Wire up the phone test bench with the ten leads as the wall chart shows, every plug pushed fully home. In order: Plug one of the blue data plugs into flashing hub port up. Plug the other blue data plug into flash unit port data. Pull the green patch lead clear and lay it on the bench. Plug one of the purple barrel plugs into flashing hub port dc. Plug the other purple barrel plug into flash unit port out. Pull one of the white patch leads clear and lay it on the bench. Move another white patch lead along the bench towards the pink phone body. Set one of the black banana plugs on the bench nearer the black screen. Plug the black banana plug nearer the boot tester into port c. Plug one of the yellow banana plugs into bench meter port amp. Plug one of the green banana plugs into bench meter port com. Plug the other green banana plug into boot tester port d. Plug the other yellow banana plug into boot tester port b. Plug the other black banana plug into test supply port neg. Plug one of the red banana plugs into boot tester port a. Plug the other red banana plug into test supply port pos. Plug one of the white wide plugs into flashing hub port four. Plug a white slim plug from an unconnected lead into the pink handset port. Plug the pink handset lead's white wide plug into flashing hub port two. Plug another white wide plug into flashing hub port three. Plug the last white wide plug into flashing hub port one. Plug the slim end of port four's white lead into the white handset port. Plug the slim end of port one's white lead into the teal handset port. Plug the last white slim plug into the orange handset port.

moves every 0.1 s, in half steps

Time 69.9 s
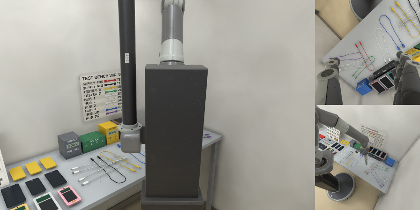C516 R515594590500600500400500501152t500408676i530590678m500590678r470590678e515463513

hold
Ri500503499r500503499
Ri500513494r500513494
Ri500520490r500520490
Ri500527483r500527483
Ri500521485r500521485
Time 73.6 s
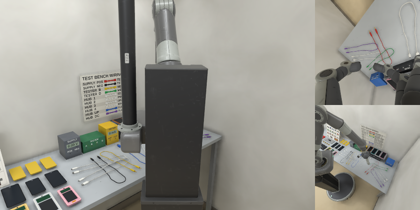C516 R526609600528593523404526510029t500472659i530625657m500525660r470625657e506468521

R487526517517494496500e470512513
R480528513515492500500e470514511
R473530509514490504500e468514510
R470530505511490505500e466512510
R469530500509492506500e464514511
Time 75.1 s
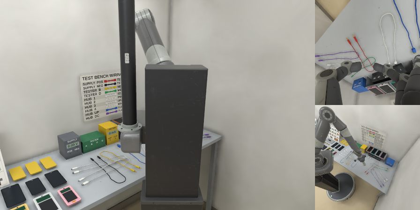C516 R511632589503596528400504496028t500473658i530625657m500525660r470625657e482480529

R501516449482502506500e479512503
R505514450483502504500e479512501
R506510452481502503500
R508508454481504501500
R507506458484504500500
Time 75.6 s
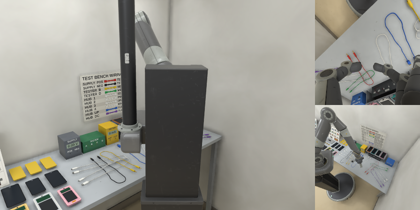C516 R512635574499600509400499498028t500473658i530625657m500525660r470625657e477483529

R508504463486502498500
R508502469490502499500
R506502477492502500500
R505500483492502500500
R503500488
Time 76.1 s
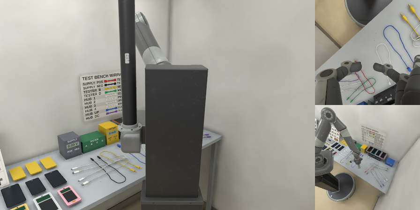C516 R514636567500600500400500500028t500473658i530625657m500525660r470625657e475484529

hold
hold
hold
B500500496
B500500488
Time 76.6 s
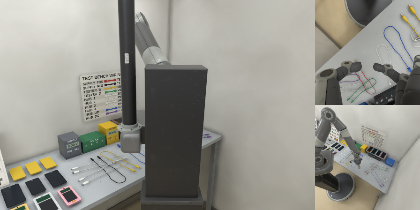C516 R514636566500600500400500501028t500473658i530625657m500525660r470625657e475484529

B500500477
R502500501 B500500466
B500500457
R502500501 B500500448
B500500440
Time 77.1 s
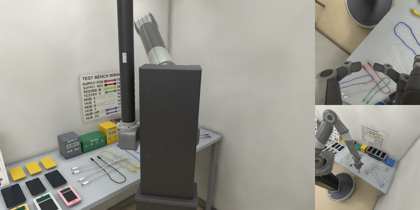C516 R533636565500600500401500517028t500473658i530625657m500525660r470625657e486484534

B499500434
R502500499500502500500 B499500430
B500500426
B500500423
B500500423
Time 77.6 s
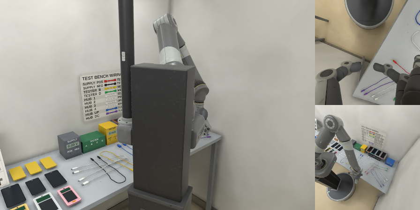C516 R560636556500600500409500542028t500473658i530625657m500525660r470625657e509484538

B500500424
B500500427
B499500431
B499500436
B500500442
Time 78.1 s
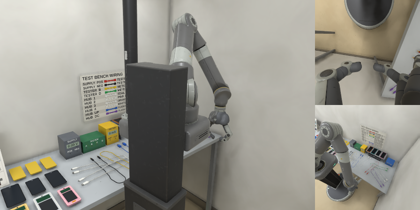C516 R588636537500600500426500567028t500473658i530625657m500525660r470625657e532484536

B500500451
R499500502 B500500460
B500500469
B500500480
R499500502 B500500491
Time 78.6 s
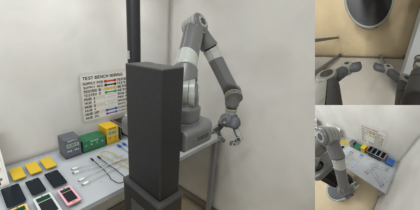C516 R598636527500600500435500576028t500473658i530625657m500525660r470625657e544484532

R498500501500498500500 B504500498
B514500501
B526500501
B538500500
B547500500
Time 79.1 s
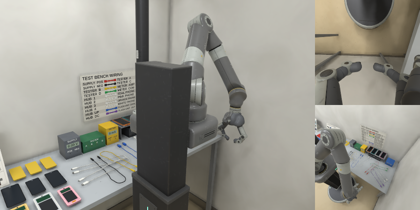C516 R608636536500600501434500575028t500473658i530625657m500525660r470625657e552484539

B555500500
B560500500
B562500500
B561500501
B558500500
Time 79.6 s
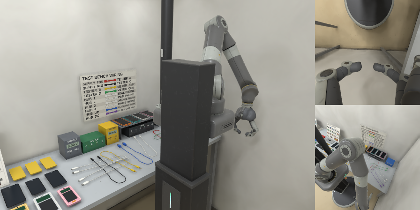C516 R633636558500600500434500575028t500473658i530625657m500525660r470625657e577484560

B552500500
B545500500
B535500500
B523500500
B511500500
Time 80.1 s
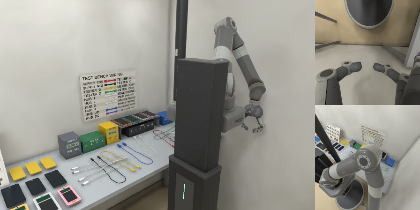C516 R648636571500600500434500575028t500473658i530625657m500525660r470625657e594484575

B503500502
B499500507
B499500514
B500500522
R499500502 B500500528
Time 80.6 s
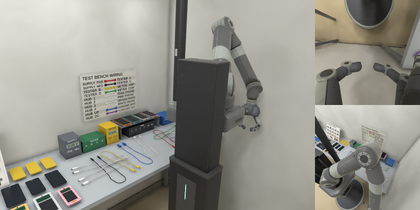C516 R644636575500600500430500572028t500473658i530625657m500525660r470625657e591484577

B500500534
B500500540
B500500546
B500500551
B500500555
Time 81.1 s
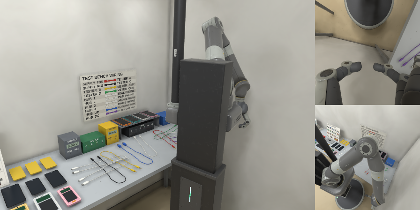C516 R629636588500600500419500559028t500473658i530625657m500525660r470625657e578484580

R498500499 B500500560
B499500565
B499500569
B500500573
B500500575
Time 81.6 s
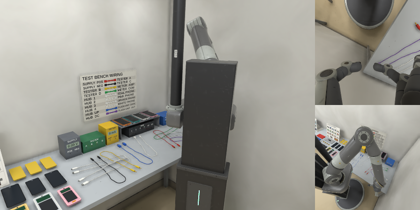C516 R603636602500600500406500535028t500473658i530625657m500525660r470625657e556484581

R499500502 B500500578
B500500580
B500500581
B500500582
B499500583
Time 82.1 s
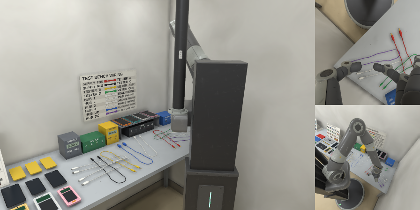C516 R568636610500600500400500504028t500473658i530625657m500525660r470625657e530484575

B499500582
B500500581
B500500580
B500500578
B500500576
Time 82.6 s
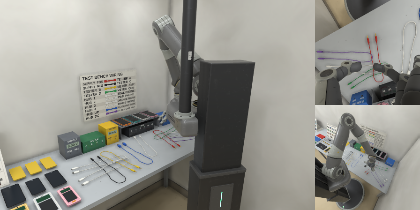C516 R533636605500600500404500474028t500473658i530625657m500525660r470625657e508484560

B500500574
B499500570
B499500565
B500500561
R502500501 B500500557
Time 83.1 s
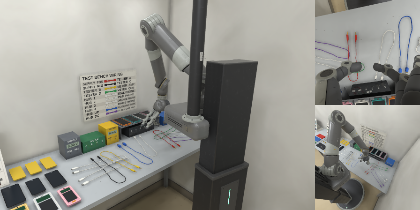C516 R506636594500600500414500450028t500473658i530625657m500525660r470625657e493484543

B500500551
B500500545
B500500540
B500500535
B500500528
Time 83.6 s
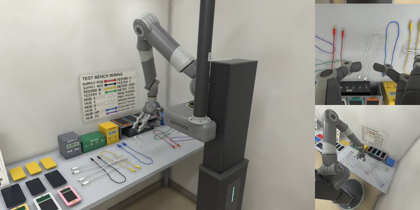C516 R492636583500600500423500436028t500473658i530625657m500525660r470625657e486484531

R501500502 B500500521
B500500515
B500500509
hold
hold
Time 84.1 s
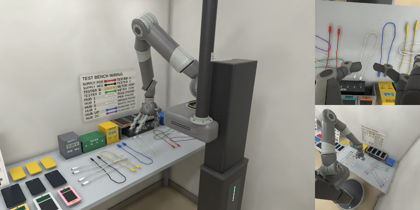C516 R488636581500600500425500433028t500473658i530625657m500525660r470625657e485484527

hold
R507506512
R513512528
R521520547
R529526563
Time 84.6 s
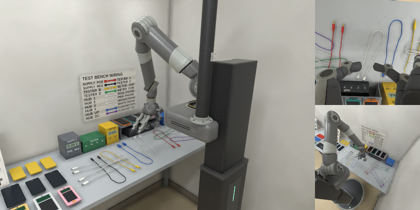C516 R492639589500600500425500433028t500473658i530625657m500525660r470625657e484487533

R535534579499500502500
R541542589
R544548592499500502500
R542548592499500502500
R542542592499500502500
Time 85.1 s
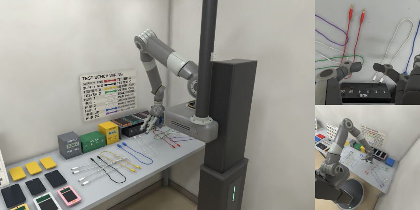C516 R502651611499600498425498433028t500473658i530625657m500525660r470625657e485502557

R544534594499502502500
R542522585499502502500
R535508573
R525498554
R516494535
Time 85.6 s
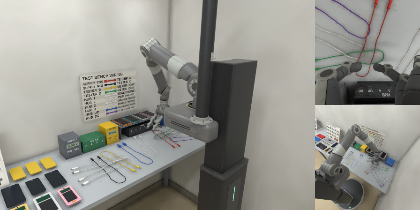C516 R513655633498600497425496434028t500473658i530625657m500525660r470625657e491513573

R506496516
hold
R500500500
hold
R498500499
R487500493
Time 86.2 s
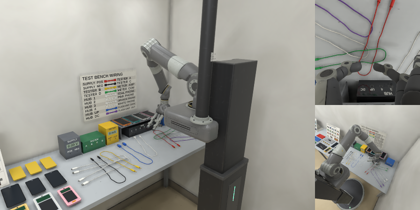C516 R513655634498600498425497434028t500473658i530625657m500525660r470625657e492514573

R472500482
R450498469500498500500
R432498458500496500500
R418502448500494500500
R410504442500492500500
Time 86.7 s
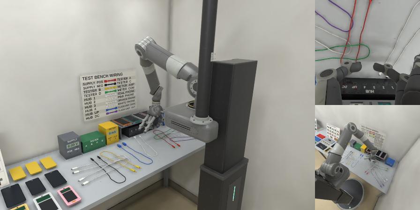C516 R496655624497600498428497431028t500473658i530625657m500525660r470625657e484511564

R404502438500490500500
R403504438500490500500
R403506438501490498500
R404508438501490498500
R406512441500490500500
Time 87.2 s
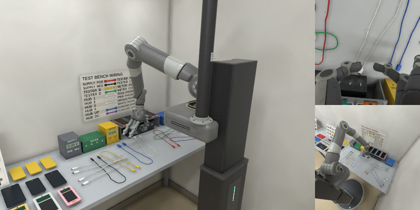C516 R471657608499600498434498425028t500473658i530625657m500525660r470625657e473511546

R407518443500492500500
R417524447502492501500
R431524455502492501500
R450518469
R468514479499498502500
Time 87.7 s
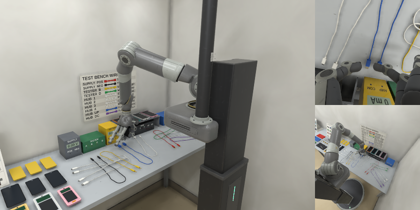C516 R450662595499600499439499421028t500473658i530625657m500525660r470625657e466517534

R486508490
hold
hold
hold
R500512500500504500500m500499499
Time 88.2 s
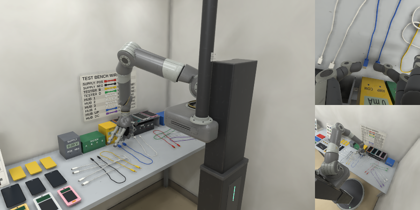C516 R448664594499600499439498421028t500473658i530625657m500525660r470625657e465518534

R501524498500510500500t500502499i500497502m500496498r500497502
R502538499498516499500t500503500i500500499m500496500r500500499
R502544499500518500500t500501500i500501500m500499500r500501500
R502542499500512500500t500502499i500498502m500496499r500498502
R500530500t500499500i500501500m500499500r500501500
